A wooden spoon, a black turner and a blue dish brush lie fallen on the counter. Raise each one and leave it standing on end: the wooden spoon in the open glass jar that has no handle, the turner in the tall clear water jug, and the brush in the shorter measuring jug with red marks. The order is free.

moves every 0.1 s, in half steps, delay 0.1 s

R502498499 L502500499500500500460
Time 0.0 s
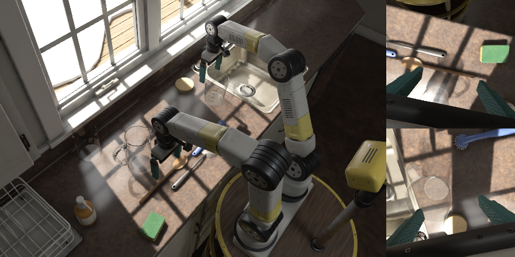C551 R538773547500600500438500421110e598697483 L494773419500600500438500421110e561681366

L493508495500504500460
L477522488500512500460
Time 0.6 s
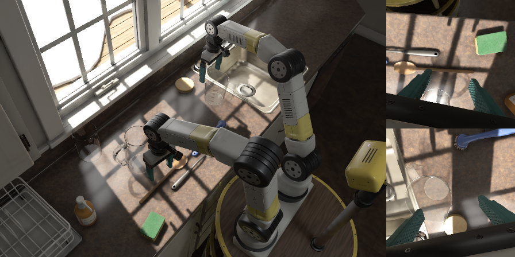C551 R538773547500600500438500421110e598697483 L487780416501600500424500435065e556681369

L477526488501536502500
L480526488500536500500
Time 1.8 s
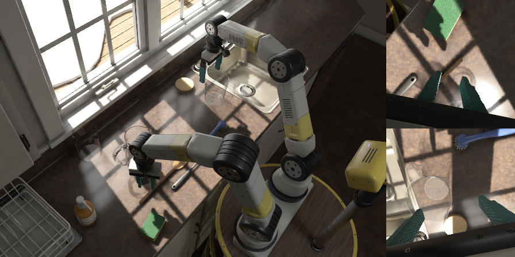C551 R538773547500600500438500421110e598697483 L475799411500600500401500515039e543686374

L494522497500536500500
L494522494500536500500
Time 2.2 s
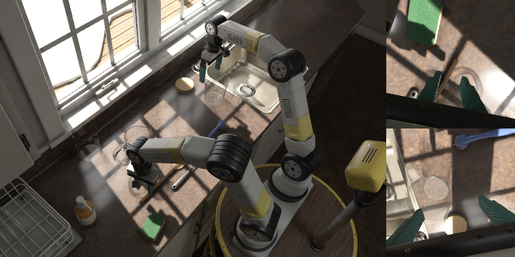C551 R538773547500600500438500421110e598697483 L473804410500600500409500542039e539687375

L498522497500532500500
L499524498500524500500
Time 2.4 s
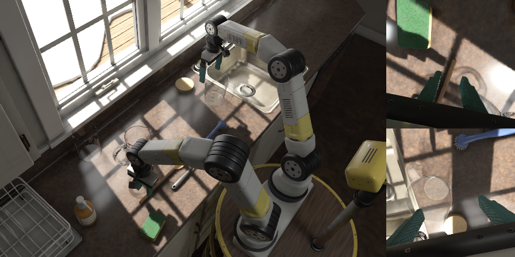C551 R538773547500600500438500421110e598697483 L473807410500600500416500555039e537688375

L501518497500514500500
hold
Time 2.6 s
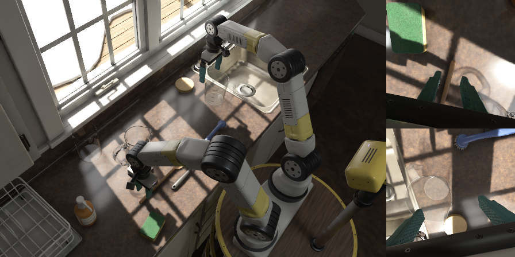C551 R538773547500600500438500421110e598697483 L473809410500600500421500561039e535689375

L502500499
hold
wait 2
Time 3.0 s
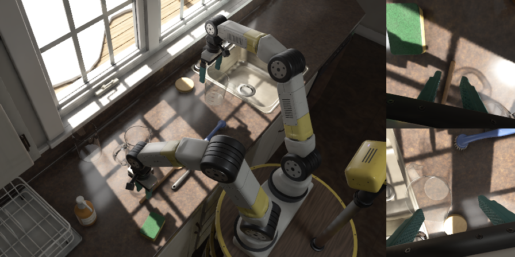C551 R538773547500600500438500421110e598697483 L473810410500600500421500562039e535689375

L502498499
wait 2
L502518499
L502538499501500502500
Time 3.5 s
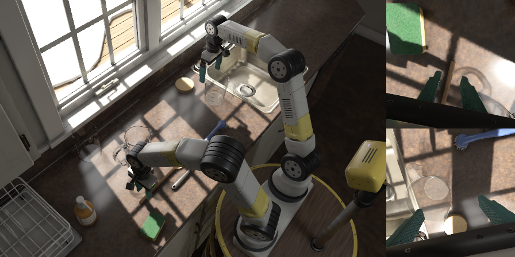C551 R538773547500600500438500421110e598697483 L473810410500600500421500562039e535689375

R501500497 L502546499
L502544499
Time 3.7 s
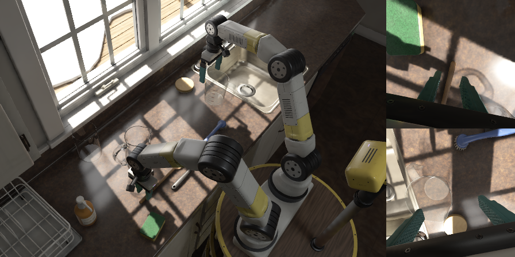C551 R538773547500600500438500421110e598697483 L472814410500600500421500562039e533690376

L502532499
L503520498
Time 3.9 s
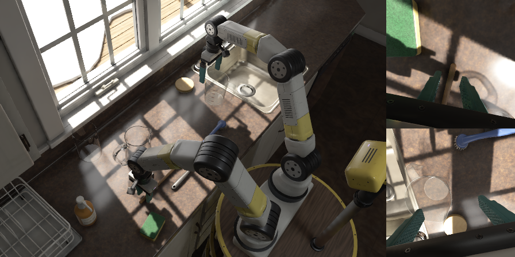C551 R537773547500600500438500421110e598697483 L472819410500600500421500562039e530692377

hold
L501500497
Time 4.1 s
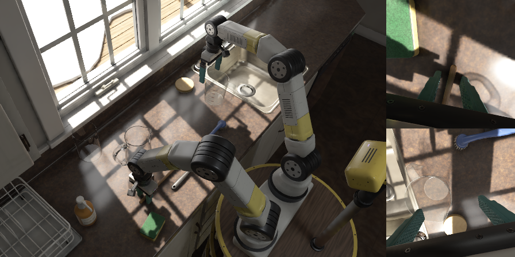C551 R537773547500600500438500421110e598697483 L473822410500600500421500562039e529693378

hold
hold
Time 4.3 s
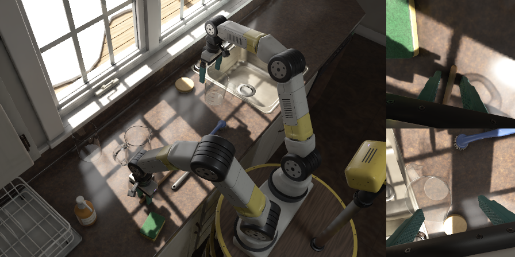C551 R538773547500600500438500421110e598697483 L473822410500600500421500562039e528693378

L502500499500500500461
hold
hold
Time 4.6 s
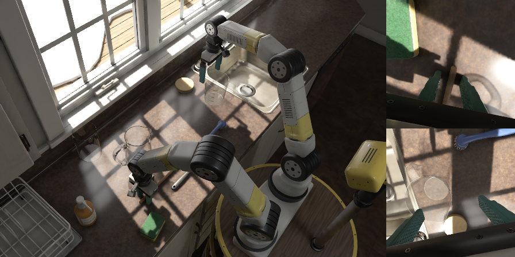C551 R538773547500600500438500421110e598697483 L473822410500600500421500562039e528693378

hold
L502498499
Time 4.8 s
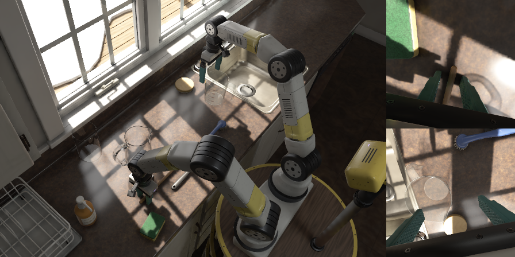C551 R538773547500600500438500421110e598697483 L473822410500600500421500562039e528693378

hold
hold
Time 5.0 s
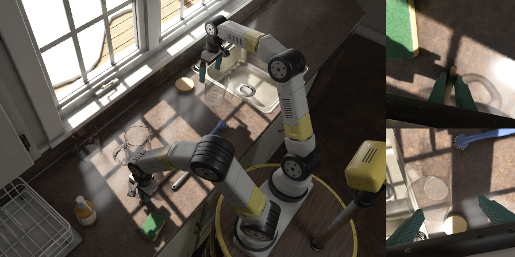C551 R538773547500600500438500421110e598697483 L473822410500600500421500562012e528693378

hold
L502494499
L502476499
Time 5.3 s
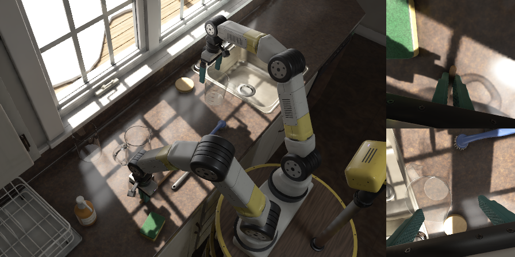C551 R538773547500600500438500421110e598697483 L473822410500600500421500562011e528693378

L500454500
L497426504497502504500
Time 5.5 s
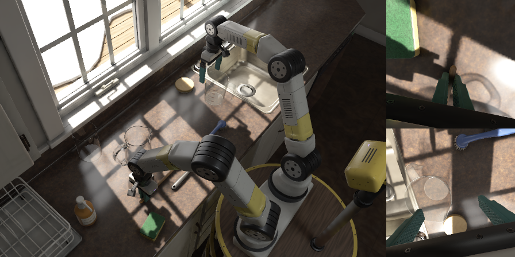C551 R537773547500600500438500421110e598697483 L473820410499600500421500562011e530692377

L496406505496504509500
L493396508493506513500
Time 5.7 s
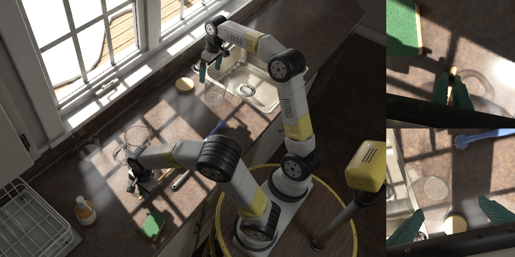C551 R537773547500600500438500421110e598697483 L472812410498600499422499562011e534690376

L491396509490506515500
L491396512489508517500
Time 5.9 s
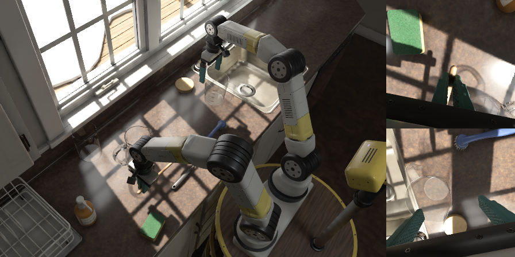C551 R538773547500600500438500421110e598697483 L471801411493600497423497564011e541686374

L492396514490508519500
L494396515488508520500
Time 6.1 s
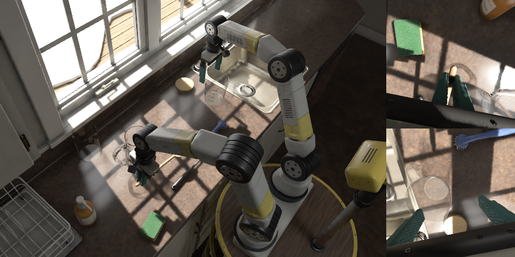C551 R538773547500600500438500421110e598697483 L470789413486599493426494567011e546684373

L496396518488508520500
L497396520488508520500
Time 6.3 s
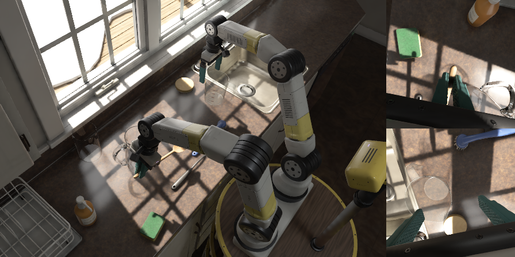C551 R538773547500600500438500421110e598697483 L469778414478597489428491569011e551683372

L497396520488508520500
L494396522489510522500
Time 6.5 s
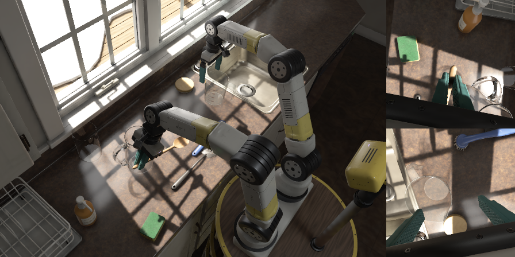C551 R538773547500600500438500421110e598697483 L469766417470594486431489572011e555682371

L488398523488510523500
L481398524488508523500
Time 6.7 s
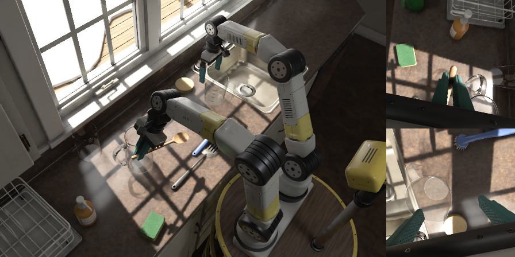C551 R538773547500600500438500421110e598697483 L468754419462591483435487575011e558681370

L473400526488508523500
L467402527488510523500
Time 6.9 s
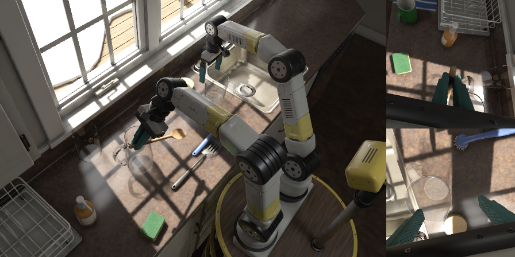C551 R538773547500600500438500421110e598697483 L466743422453586480439485578011e558681371

L459404530488510523500
L452408529488510523500
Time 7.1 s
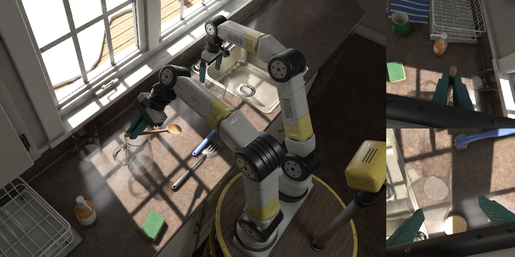C551 R538773547500600500438500421110e598697483 L462732426445581478443484581011e557681373

L446412530486510524500
L437416531486510524500
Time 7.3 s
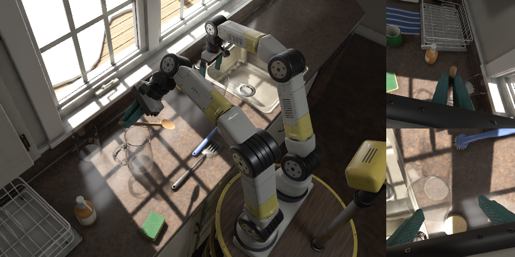C551 R538773547500600500438500421110e598697483 L456721429438575476448483584011e554682377

L431420532489510525500
L426426532489510525500
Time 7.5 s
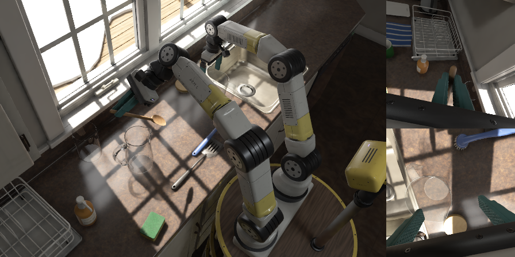C551 R538773547500600500438500421110e598697483 L450712433431568475452484586011e550683382

L423428534487512526500
L419432536487512526500
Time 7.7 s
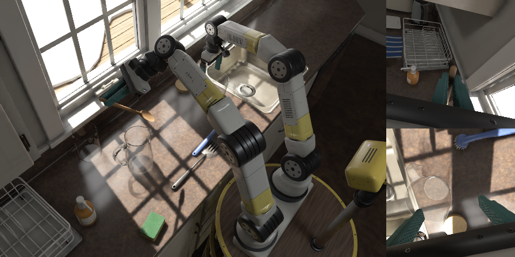C551 R538773547500600500438500421110e598697483 L441703436424560474457484589011e546686387

L417434535485512527500
L416438538484512529500
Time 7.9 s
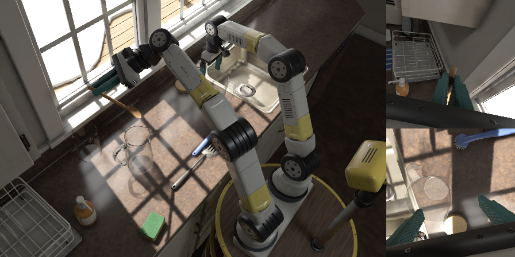C551 R538773547500600500438500421110e598697483 L432695441418552475462485591011e542688393

L418444541485512531500
L426462544485514531500
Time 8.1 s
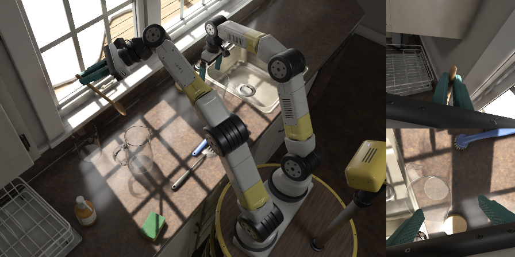C551 R538773547500600500438500421110e598697483 L423688445412542475467487594011e537692399

L439488543483514530500
L456524540483514530500
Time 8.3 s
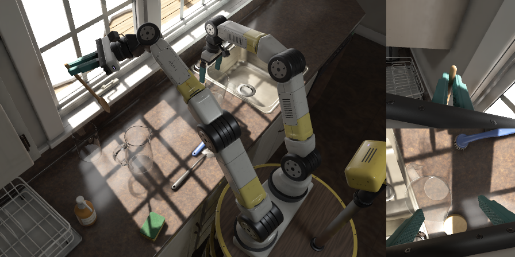C551 R538773547500600500438500421110e598697483 L415684450407530478473489596011e533696404

L472560541483514530500
L485582534485512527500
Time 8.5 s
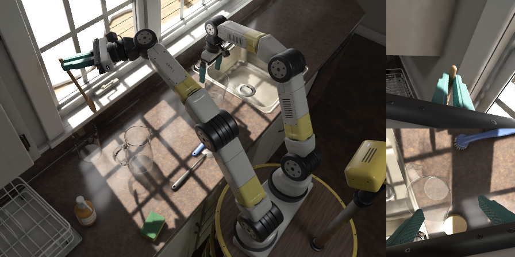C551 R538773547500600500438500421110e598697483 L409686455404518481479493597011e533696405

L493590529488510520500
L494574517493508513500
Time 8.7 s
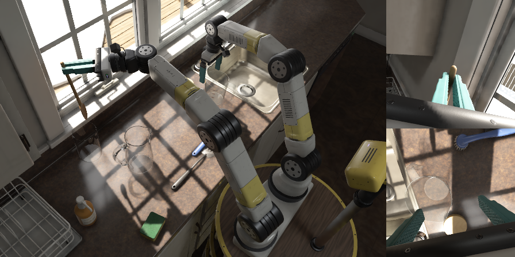C551 R538773547500600500438500421110e598697483 L407695459401506484484497599011e534695404

L491552509497504506500
L494528501
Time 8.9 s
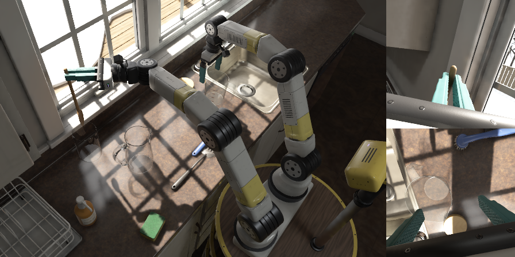C551 R538773547500600500438500421110e598697483 L406704462401500488488499599011e534696405

L499508498498500501500
L503498496
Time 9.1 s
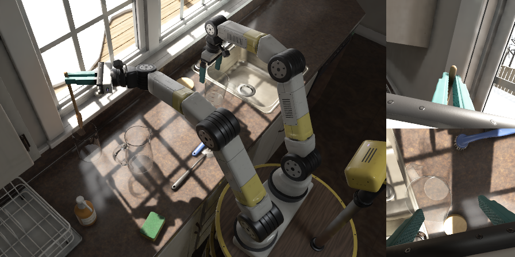C551 R538773547500600500438500421110e598697483 L405708462401499488488500599011e534697406

hold
hold
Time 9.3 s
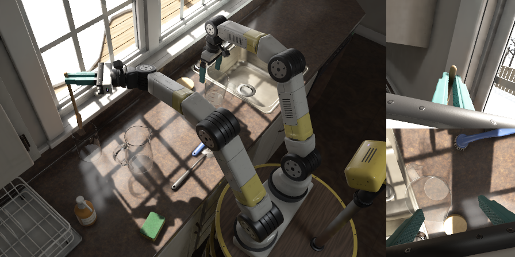C551 R538773547500600500438500421110e598697483 L405708462401498488488500599011e534697406

hold
L499520498502500499500
L495544498
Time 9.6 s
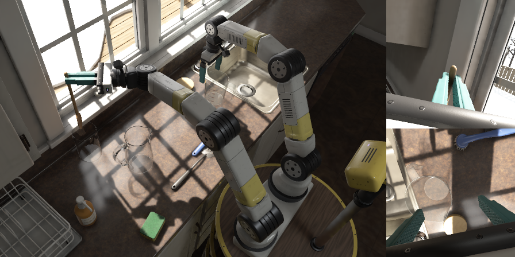C551 R538773547500600500438500421110e598697483 L405707462401498488488500599011e534697406

L485564497502500495500e475518509
L476576493500500488500
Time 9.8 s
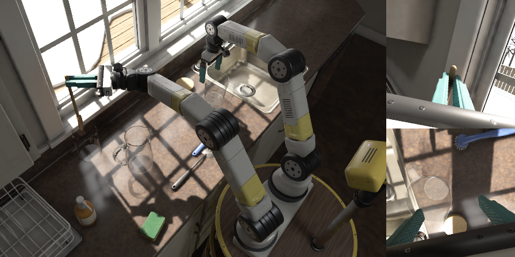C551 R538773547500600500438500421110e598697483 L405712462401499488488499599011e533698407

L468580492501500486500
L467578493503500485500
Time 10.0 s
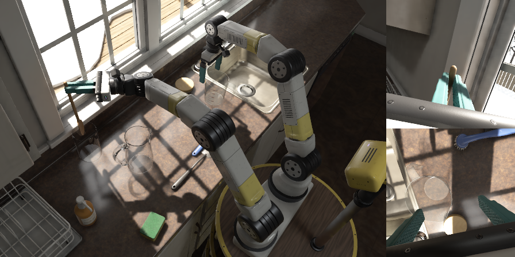C551 R538773547500600500438500421110e598697483 L402721462401503488488500599011e530700408

L465580494502500483500
L467578493500500484500
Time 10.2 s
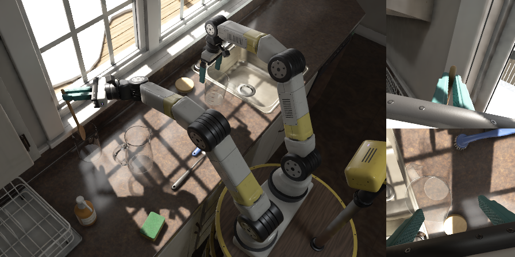C551 R538773547500600500438500421110e598697483 L398730462401509488488499599011e527702409

L469578494501500486500
L475576496503502489500
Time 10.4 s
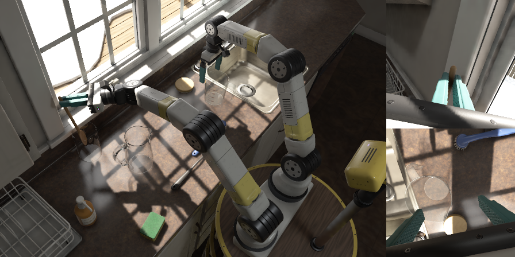C551 R538773547500600500438500421110e598697483 L394739461402515488488500599011e523706410

L486562496502502495500
L498544497501500497500
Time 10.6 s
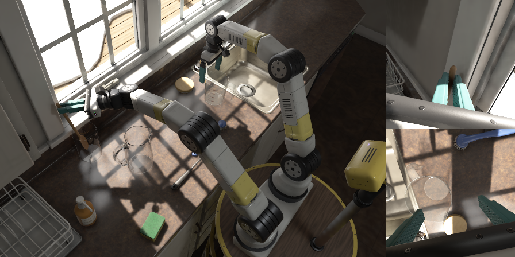C551 R538773547500600500438500421110e598697483 L390748461403520488488499599011e520709411

L503528496
L503516498
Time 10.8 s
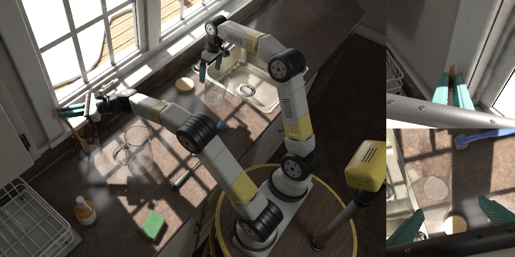C551 R538773547500600500438500421110e598697483 L390754461403521489488499599011e519710412

hold
L501502497
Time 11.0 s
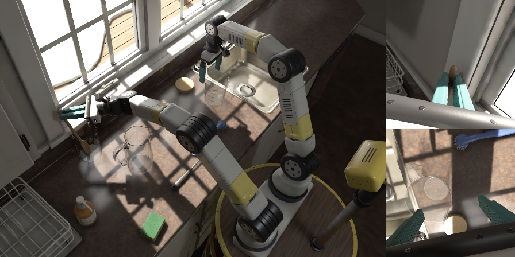C551 R538773547500600500438500421110e598697483 L390756461403521488488499599011e519711413

hold
hold
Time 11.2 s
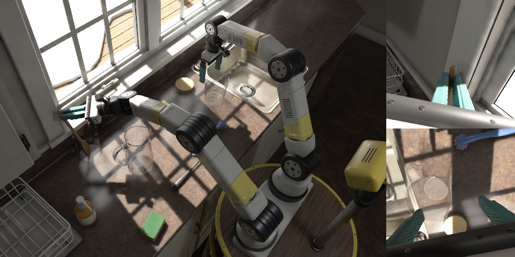C551 R538773547500600500438500421110e598697483 L390756461403521488488499599011e519711413

L501498497500500500532
hold
hold
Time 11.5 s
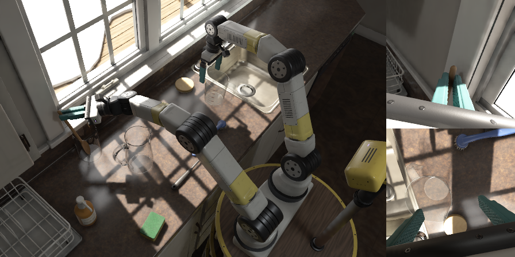C551 R538773547500600500438500421110e598697483 L390756461403522488488499599011e518711413

hold
hold
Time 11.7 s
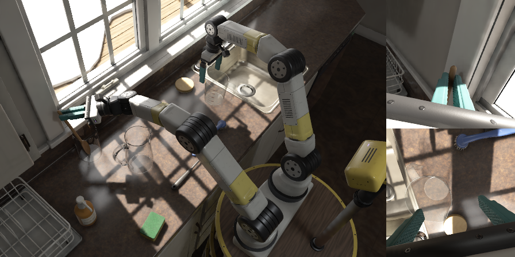C551 R538773547500600500438500421110e598697483 L390756461403522488488499599021e518711413

hold
hold
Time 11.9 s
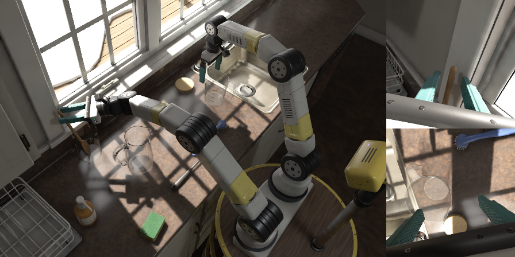C551 R538773547500600500438500421110e598697483 L390756461403521488488499599043e518711413

hold
R501502472500498500460 L524494498
R497506445500494500460 L549490498
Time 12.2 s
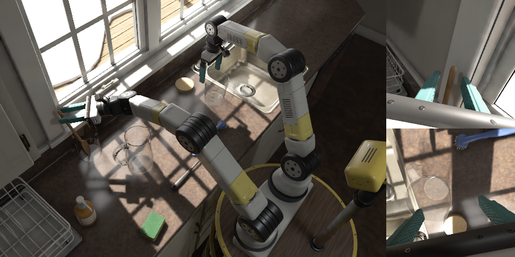C551 R538773547500600500438500421110e598697483 L390756461403521488488499599043e518711413

R496508422501484502460 L574482489506494499500e531466485
R495514409500474500460 L588482476511486496500e535462481
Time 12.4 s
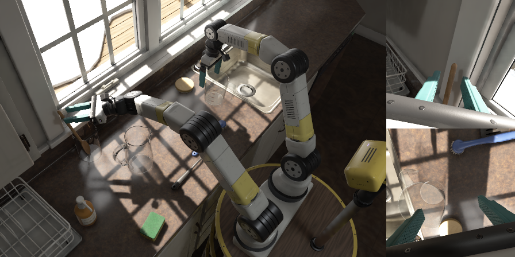C551 R537774539500600500441500419098e600695480 L397755460403522488487499599043e522708412

R493516410500468500464 L591484465518478495500
R494516419500466500500 L587490458521474493500
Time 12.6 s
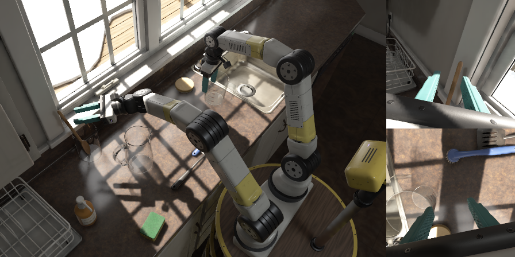C551 R536776529500600500451500413059e603691475 L407753458404524483481494598043e526703409

R496518422500466500500 L586490450523472492500
R495518425500466500500 L587490442524470494500
